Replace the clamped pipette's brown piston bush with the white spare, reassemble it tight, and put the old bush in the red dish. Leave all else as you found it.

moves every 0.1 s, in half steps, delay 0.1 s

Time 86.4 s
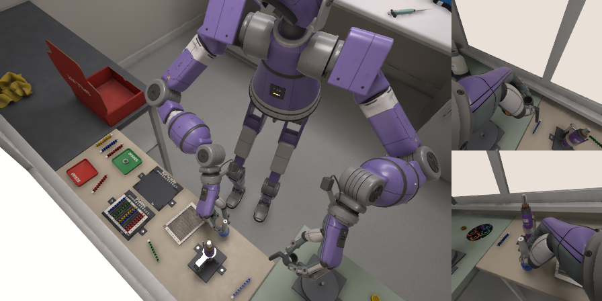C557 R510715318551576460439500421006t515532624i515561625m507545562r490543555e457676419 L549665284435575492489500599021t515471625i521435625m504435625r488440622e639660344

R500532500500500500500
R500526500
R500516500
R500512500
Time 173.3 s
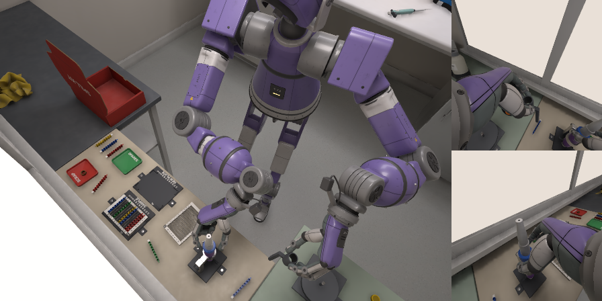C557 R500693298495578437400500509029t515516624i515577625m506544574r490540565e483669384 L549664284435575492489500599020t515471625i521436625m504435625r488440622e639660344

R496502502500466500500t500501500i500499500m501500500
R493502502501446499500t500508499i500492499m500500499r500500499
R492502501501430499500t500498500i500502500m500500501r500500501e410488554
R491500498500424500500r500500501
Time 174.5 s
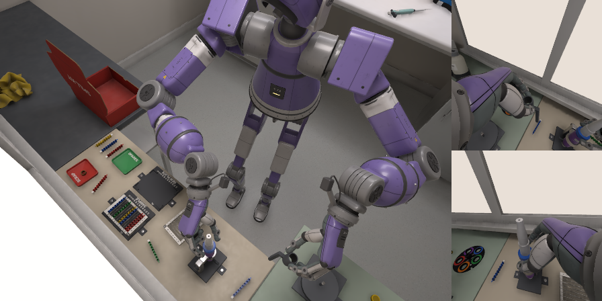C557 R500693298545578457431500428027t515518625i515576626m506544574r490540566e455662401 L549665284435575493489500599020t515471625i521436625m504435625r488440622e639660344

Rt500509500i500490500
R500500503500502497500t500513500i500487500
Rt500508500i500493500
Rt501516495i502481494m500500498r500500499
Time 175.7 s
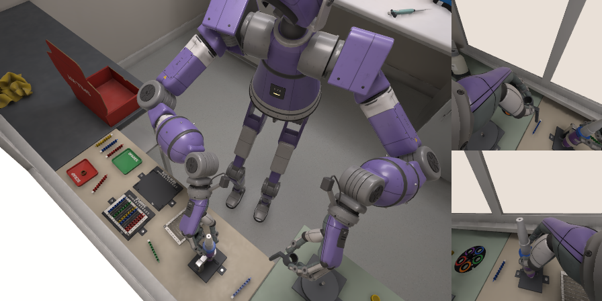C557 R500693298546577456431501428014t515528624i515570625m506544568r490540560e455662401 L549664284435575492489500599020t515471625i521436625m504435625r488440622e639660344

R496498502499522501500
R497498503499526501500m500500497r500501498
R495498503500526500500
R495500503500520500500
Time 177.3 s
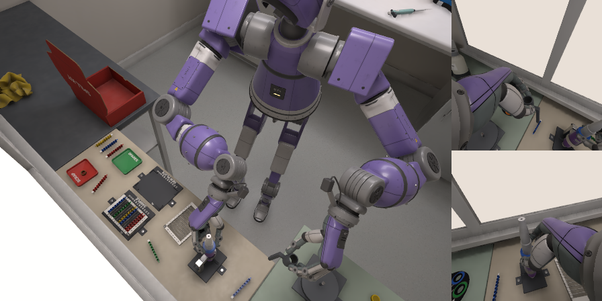C557 R501693297524577441407501464014t513529623i517570625m506545563r490544555e467668394 L549665284435575493489500599020t516471624i521435625m504436626r488440622e639660344

Lt500493498
R499500501500500500500
hold
hold
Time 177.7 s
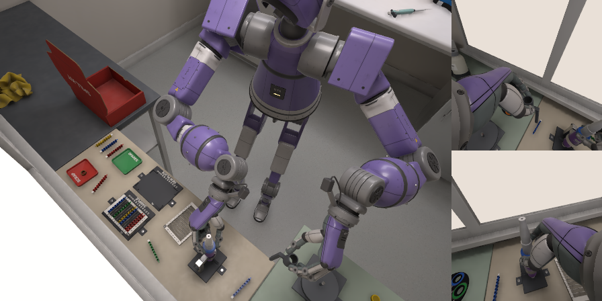C557 R501693297524577441407501464012t516530623i516569625m506545563r490544555e468669393 L549665284435575493489500599021t516471624i521435626m504435625r488440622e639660344

hold
hold
R500500503500500500500
R500498503
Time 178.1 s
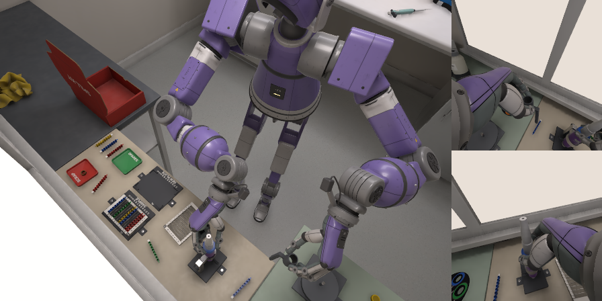C557 R501693297523577441407500464012t517530623i516569625m506545563r490544555e468669393 L549665284435575493489500599021t516471624i521435626m504435625r488440622e639660344

Rt504536482i508454475
R496498510t500532482i507458477
Rt497522488i508459477
hold
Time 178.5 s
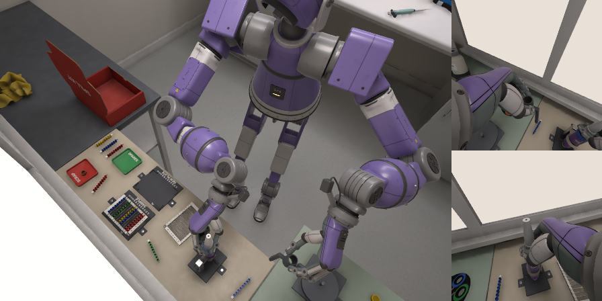C557 R501693295523577440407500463000t525547617i517562624m506545563r490544555e468668393 L549665283435575493489500599021t516471624i521435626m504435625r488440622e639660344

R498500517t497515493i504472488
R494500522503502500500t499504498i501493498 L499496504
R489498525504504498500t500500499i500501499 L500494506
Rt499500499 L500492506
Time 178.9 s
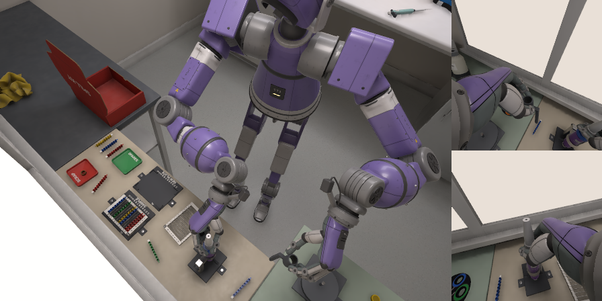C557 R501693296523577440407500464000t527544619i517565625m506545563r490544555e468668393 L549665283435575493489500599021t516471624i521435626m504435625r488440622e639660344

R491498516503502500500t497501498i500498498 L495490506
Rt496502498i500497499 L479484508498504496500
R494500510500500500500t493492501i500502499m500499503r500499503 L463474512497508492500
R495498509500498500500t489479504i499510500m500499507r500497506 L442462518495512488500
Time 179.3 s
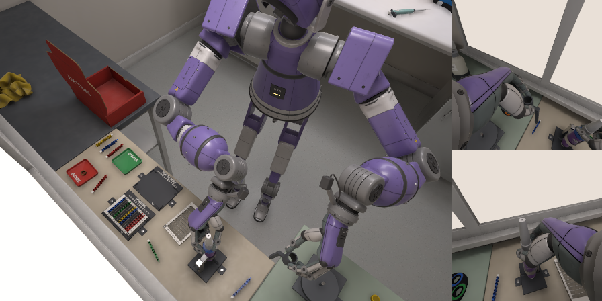C557 R501693297523578441407500464005t528538620i517570625m506545563r490544556e467668394 L546662284436576493491501600021t516471624i521435626m504435625r488440622e635659341

R495494512t486474504i498512500m500498507r500497506 L430456521493514486500
R491480519t483475502i498509501m500500506r500498506 L425452522492516485500
R488462529t492488501i499501501m500500504r500500505 L423452520493516483500
R481450539500498500500t500500501m500501503r500500503 L422454522495514485500
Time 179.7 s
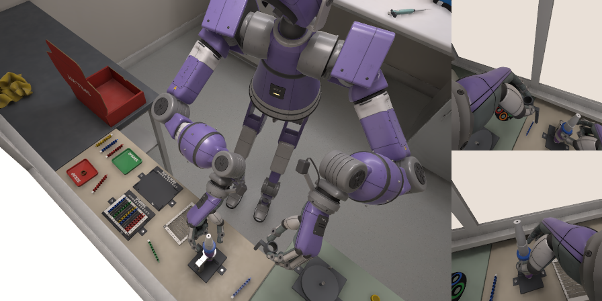C557 R499691300523578441407500464035t514513624i515582625m506543571r490540562e466668395 L534654288442582495500506600021t515471624i521435626m504435625r488440622e623658333

R472450547500494500500i500499500m500500502r500500502e452478533 L421462523495512488500
R454456555500486500500t503504500e434472554 L421470523495510493500
R438464558500478500500t502500500i500501500e424468577 L424482523498506496500
R427470561501474498500i500501500 L422492525
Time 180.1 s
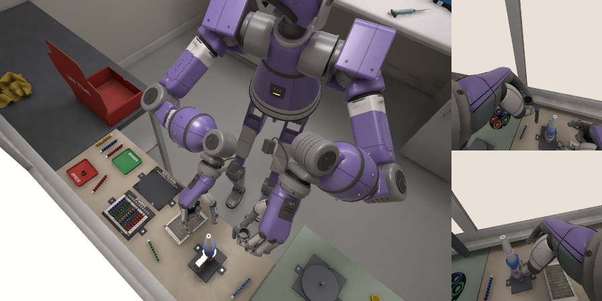C557 R492680311527578443410500457034t514513624i515581626m506543574r490540566e452663407 L516646294450587497511509599021t515471624i521435626m504435625r488440622e601652325

R427472558501474499500i500501500 L428496522499500499500
R443480546500478500500t500499500i500501500 L443502516
R464486529500484500500 L461500511499500501500
R482494514 Lt499493498i500506498
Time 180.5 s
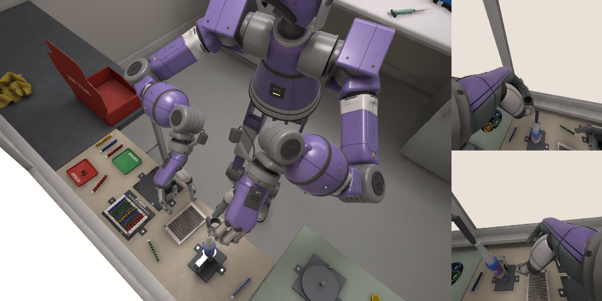C557 R480675321536578448417500444036t515512624i515582626m506543574r490540566e442657421 L503645298451587497511509599021t516471624i521435626m504435625r488440622e591650325

L497500500
hold
hold
hold
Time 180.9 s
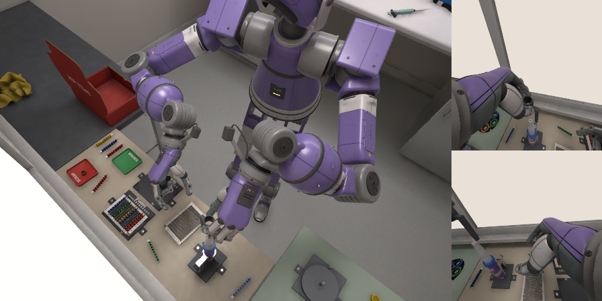C557 R477674323538578449419501441036t515511624i515582626m506543574r490540566e440655425 L501645298451587497511510599021t514471624i521436625m504435625r488440622e589650325

L500510497506492502500t502492499
L500522497509486505500e499508504
L499538499
L500548500501496501500
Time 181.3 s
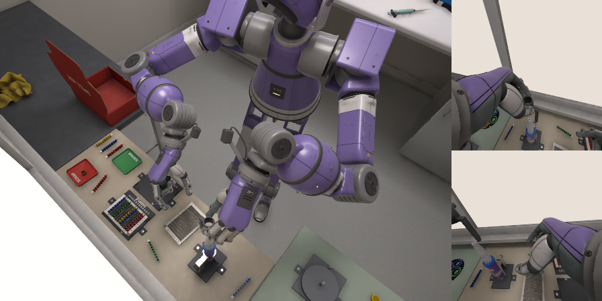C557 R477674323537578449419501441036t515511624i515582626m506543574r490540566e440655425 L500647298449586497506507600021t514471625i521436625m504435625r488440622e588652326

R500500500 L501552499
L500550500
L500544500
L500538500
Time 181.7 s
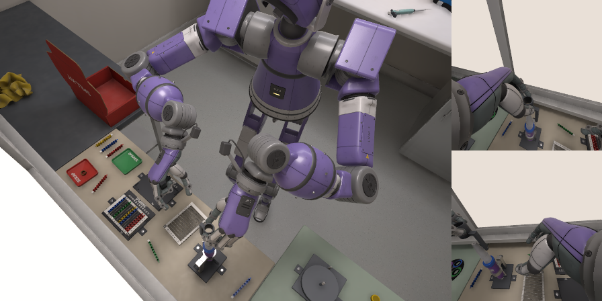C557 R477674323538578449419501441036t515511624i515582626m506543574r490540566e440655425 L500658298449586497504506600021t515471625i521435625m504435625r488440622e591657328

L500532500
L500528500
L500526500
L500528500
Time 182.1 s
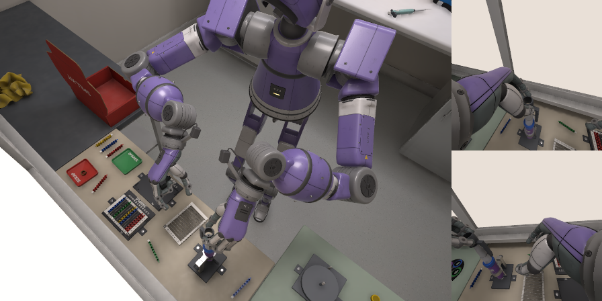C557 R477674323537578449419501441036t515511624i515582626m506543574r490540566e440655425 L500665298449586497504506600021t515471625i521435625m504435625r488440622e593661330

L500528500e509506502
L500526500t502493498
L500524500
L500520500
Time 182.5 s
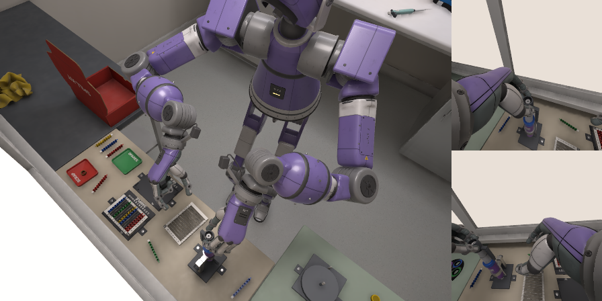C557 R477674323538578449419501441036t515511624i515582626m506543574r490540566e440655425 L500671298449586497504506600021t515471625i521435625m504435625r488440622e595663331

L500514500
L500508500
hold
hold
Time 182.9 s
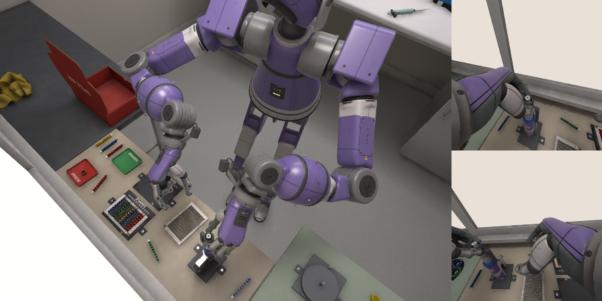C557 R477674323537578449419501441036t515511624i515582626m506543574r490540566e440655425 L500674298449586497504506600021t515471624i521435625m504435625r488440622e595665332

hold
L500504500499500499500
L500506500
L499508501500498497500
L499508501
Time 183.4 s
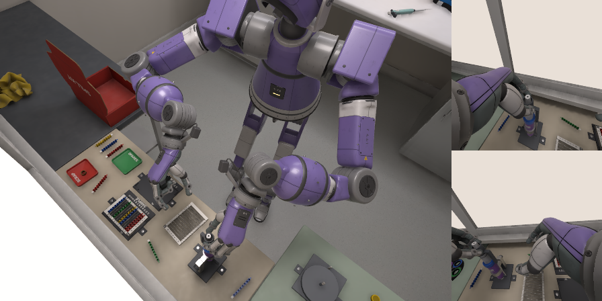C557 R477674323537578449419501441036t515511624i515582626m506543574r490540566e440655425 L500675298449586497504507600021t515471624i521435625m504435625r488440622e596665332

L500508500500500500500
L500508500
L500506500
L500506500
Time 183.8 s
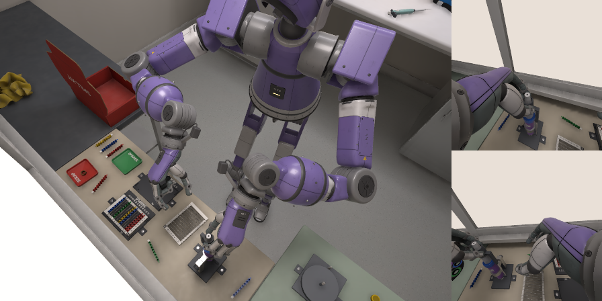C557 R477674323537578449419501441036t515511624i515582626m506543574r490540566e440655425 L500677298450586496504506600021t515471624i521435625m504435625r488440622e595666333

hold
hold
hold
Lt502485495i499510497m501504499
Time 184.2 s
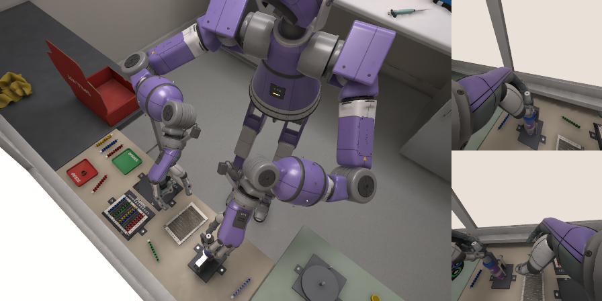C557 R477674323537578449419501441036t515511624i515582626m506543574r490540566e440655425 L500677298450586496504506600021t515471624i521435625m504435625r488440622e596666333

L500500500t503473490i499516495m501508498
L500502500t504466485i499521492m501510496
L500506500t504467486
L500510500i499522492m500511496r500501500
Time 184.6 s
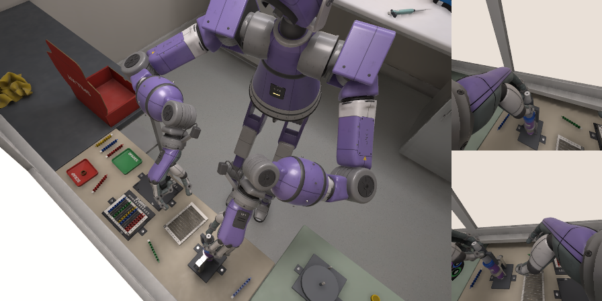C557 R477674323537578449419501441036t515511624i515582626m506543574r490540566e440655425 L500677298450586496504506600018t516469624i521436625m504435625r488440622e596666333

L500512500i499522491
L500518500t504463482i498525490m500512496
L500522500t505459479i498527488m501513495
L500526500t506456475i499530486m501515494
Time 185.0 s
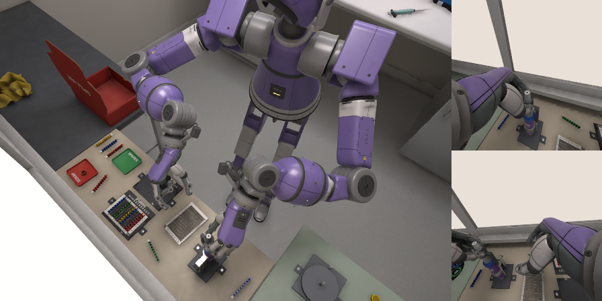C557 R477674323537578449419501441036t515511624i515582626m506543574r490540566e440655425 L500678298449586496504507600018t516469624i521436625m504436625r488441622e596667333

L501530498
L501530498t506455473i502528488m501514494
hold
hold
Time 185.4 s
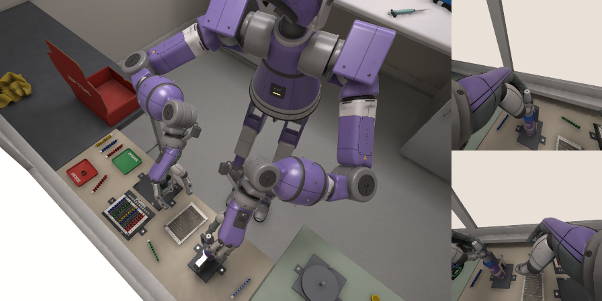C557 R478674324537578449419501441036t515511624i515582626m506543574r490540566e440655425 L500678298449586495504508600017t517468623i519435625m503436624r488441622e596667334

hold
L503520497
L503512497
L503504497
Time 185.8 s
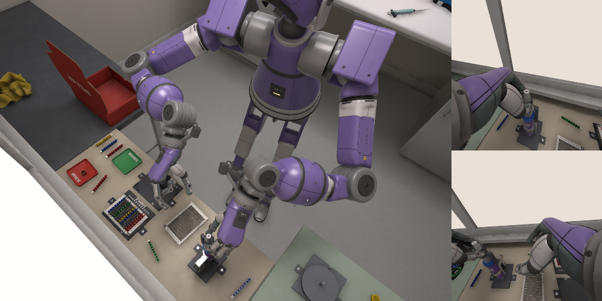C557 R477674324538578449419501441036t515511624i515582626m506543574r490540566e440655425 L500678298449586496505508600017t516467623i517434625m503435624r488441622e596667333

L503500497
L503498497
L503498497
L503498497
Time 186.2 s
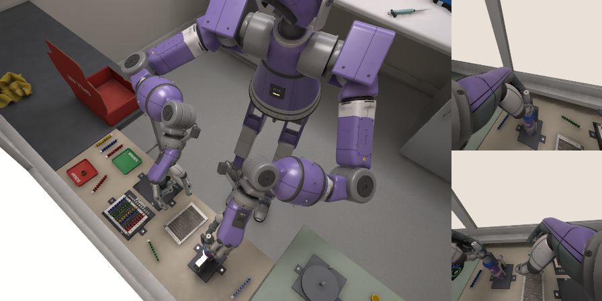C557 R477674323538578449419501441036t515511624i515582626m506543574r490540566e440655425 L500678298450586496504507600018t515468623i517434625m503435625r488441622e596667333

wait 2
Lt503475490i502516495m501508497
L503500497t501500500i500501500m500501500
L503500497500498500500t500501500i499499500m500499500r500499500
Lt500501500i499498500m500498500r500498500
L503500500500498500500t500500499i499498500m500497500r500497500
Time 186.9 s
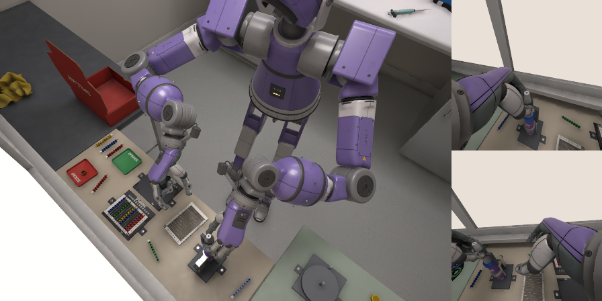C557 R477674323537578449419501441036t515511624i515582626m506543574r490540566e440655425 L500678298450586496504507600023t515471624i517433626m503434625r488441622e595667333

L503498500t500501499i500498500m500497500r500496500
L511482502500498500500t500509500i501492500m500492501r500489500
L521464503t500507500i503496499m501495500r500491500e513482488
L531452504t500509501i503492500m501492500r500489500
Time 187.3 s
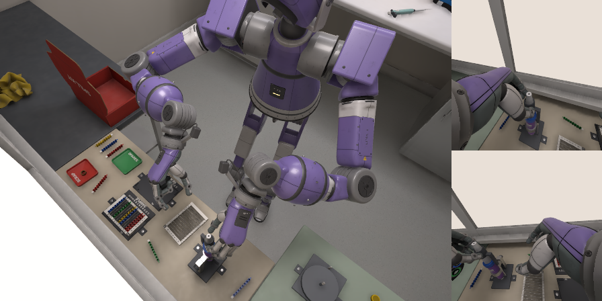C557 R477674323537578449419501441036t515511624i515582626m506543574r490540566e440655425 L502675298450586495502507600034t515476624i517427626m503428625r488432622e596666333

L540450503t500503501i502497500m501496500r500495500
L554456508t500507500i501492500m500492500r500491500
L571462510t500503500i501498500m500497500r500496500
L583472512t500507500i501494500m500494500r500492500
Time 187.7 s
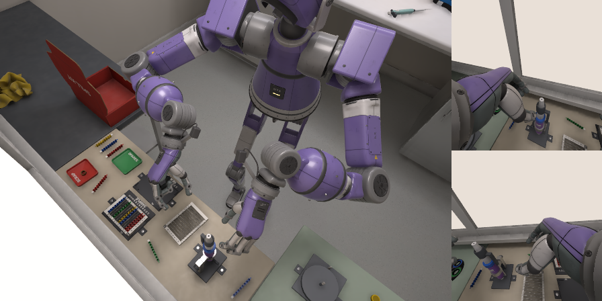C557 R477674323538578449419501441036t515511624i515582626m506543574r490540566e440655425 L512665299450586495502507600048t515484624i520420625m504420625r488422622e602662331

L587476513t500503500i501498500m500498500r500497500e581482508
L572482513t500505500i500496500m500496500r500495500
L552488508i500498500m500498500
L524496503
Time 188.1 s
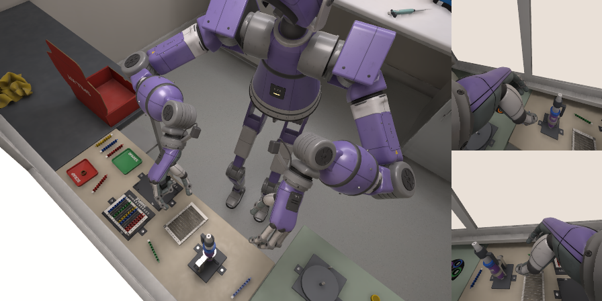C557 R477674323538578449419501441036t515511624i515582626m506543574r490540566e440655425 L529660302450586495502507600058t515489624i521416625m504416625r488416622e620659333

L507498501
hold
hold
hold
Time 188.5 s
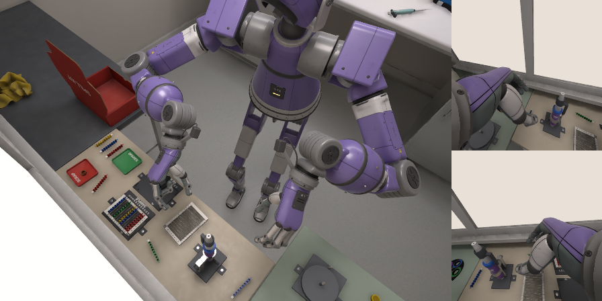C557 R477674323537578449419501441036t515511624i515582626m506543574r490540566e440655425 L530660302450586495502507600059t515490624i521416625m504416625r488415622e621658333

hold
hold
hold
hold
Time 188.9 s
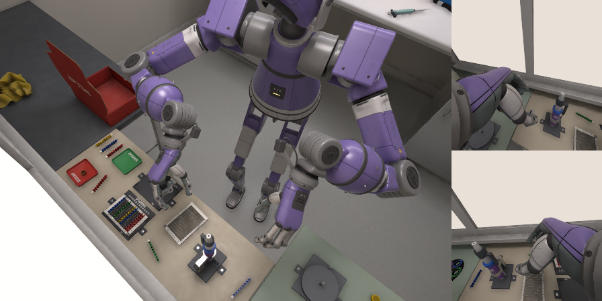C557 R477674323537578449419501441036t515511624i515582626m506543574r490540566e440655425 L530660302450586495502507600059t515490624i521416625m504416625r488415622e621658333

done
